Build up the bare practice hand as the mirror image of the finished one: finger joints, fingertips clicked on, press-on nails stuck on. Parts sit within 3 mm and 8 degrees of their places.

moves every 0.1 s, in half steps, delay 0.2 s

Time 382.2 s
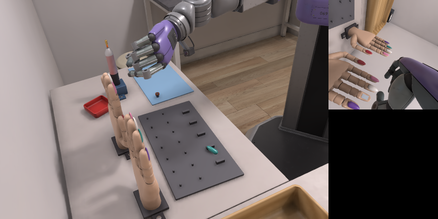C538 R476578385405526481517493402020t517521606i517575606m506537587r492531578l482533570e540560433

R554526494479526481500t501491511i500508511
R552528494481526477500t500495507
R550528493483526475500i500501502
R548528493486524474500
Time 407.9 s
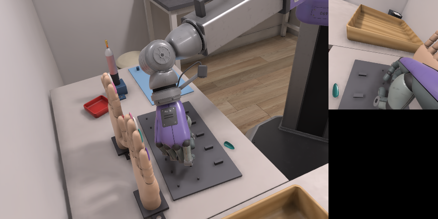C538 R506625365527596507492509401004t517531604i518564605m506536586r492531579l482532571e513571404

hold
hold
hold
hold
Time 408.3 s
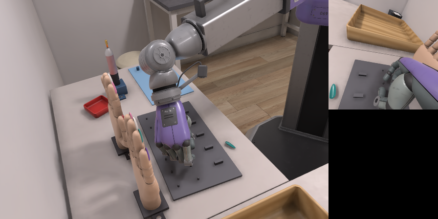C538 R506625365527596507492509401004t517531604i518564605m506536586r492531579l482532571e513571404

hold
hold
hold
hold
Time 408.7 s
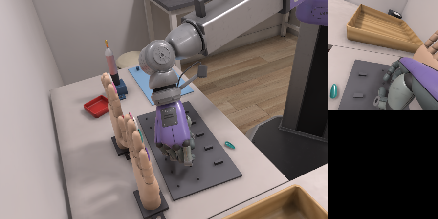C538 R506625365527596507492509401004t517531604i518564605m506536586r492531579l482532571e513571404

hold
hold
hold
hold
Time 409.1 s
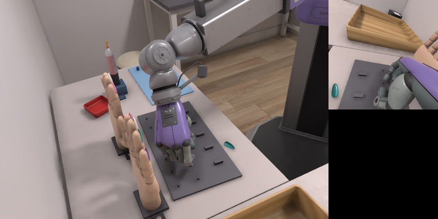C538 R506625365527596507492509401004t517531604i518564605m506536586r492531579l482532571e513571404

hold
hold
hold
hold
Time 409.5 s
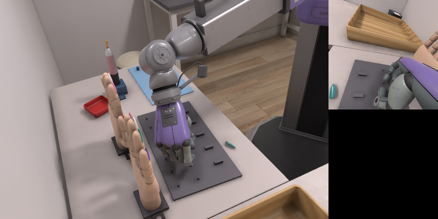C538 R506625365527596507492509401004t517531604i518564605m506536586r492531579l482532571e513571404

hold
hold
hold
hold
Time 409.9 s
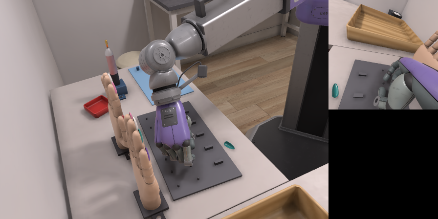C538 R506625365527596507492509401004t517531604i518564605m506536586r492531579l482532571e513571404

hold
hold
hold
hold
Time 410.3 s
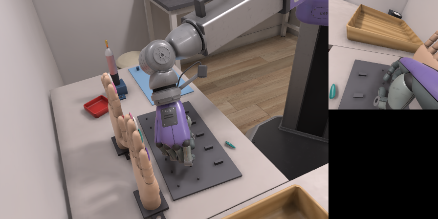C538 R506625365527596507492509401004t517531604i518564605m506536586r492531579l482532571e513571404

hold
hold
hold
R501488504500506500500t500499500i499501500
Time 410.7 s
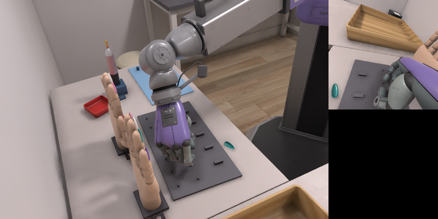C538 R506625365527596507492509401004t517531604i518564605m506536586r492531579l482532571e513571404

R503478509502510502500t500496500i499504500
R503464521501518504500
R505454531501524506500
R508444544503532509500
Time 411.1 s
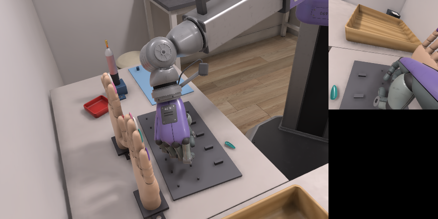C538 R506623366526596506488510401006t517530604i518565605m506537586r492531579l482532571e514570405

R509440550502534510500i500501500
R508440554502536510500
R508440556504536511500
R510440556505538509500
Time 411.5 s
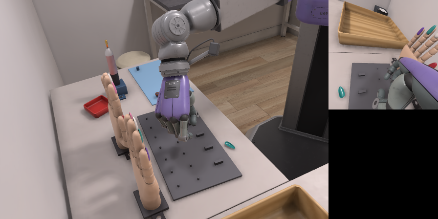C538 R507613374522598503468510406010t517528604i518568605m506537586r492531579l482532571e523560413

R510440556503538509500
R510442556502536510500
R508444554504536511500
R508442554505536509500
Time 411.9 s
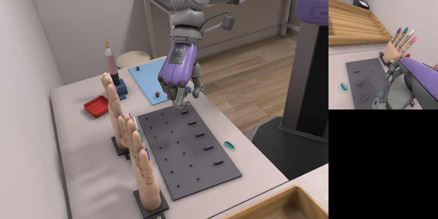C538 R509601385516599499443509418010t517528604i518568605m506537586r492531579l482532571e535549423

R510442554505536509500
R510440554502536510500
R509442550502536510500
R508446544505532509500
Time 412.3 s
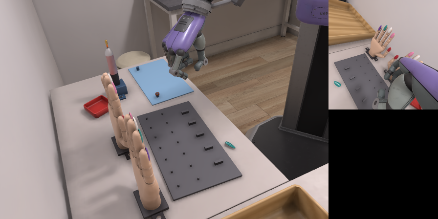C538 R510589396509600499424506436010t517528604i518568605m506537586r492531579l482532571e546540430

R505452535505528507500
R503460523503520505500
R502472512501514504500
R501486504
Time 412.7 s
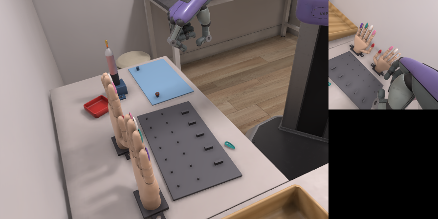C538 R511578405502600499411501455010t517528604i518568605m506537586r492531579l482532571e554532434

R502494502
hold
hold
hold
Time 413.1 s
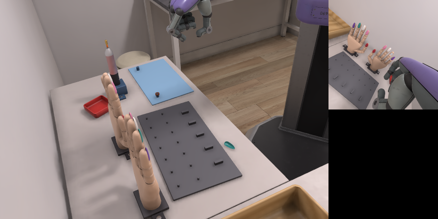C538 R511575407500600500408500461010t517528604i518568605m506537586r492531579l482532571e556529434

R500500500
hold
hold
hold
